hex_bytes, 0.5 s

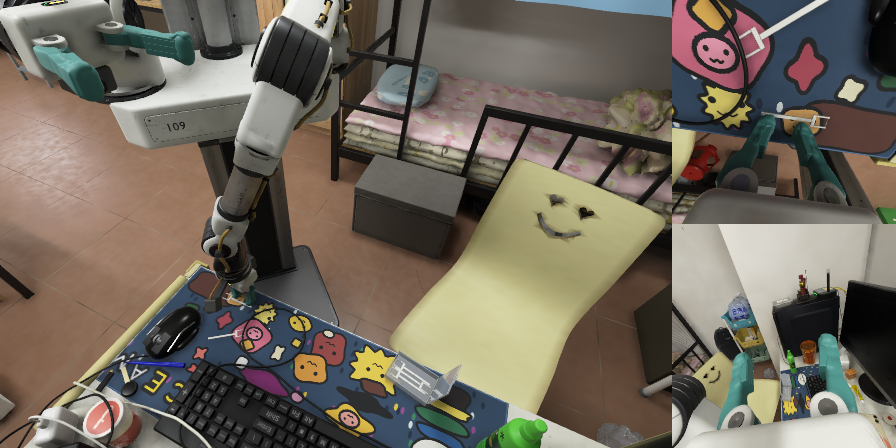R -152 99 267, 88 7 -46, -46 -4 -89, 72. L -194 637 394, 1 100 0, -87 1 50, 20. Camera 655, 1 72 69, 100 -2 0

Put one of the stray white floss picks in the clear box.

8017FA8028018008000009667FC8008008007FFB80
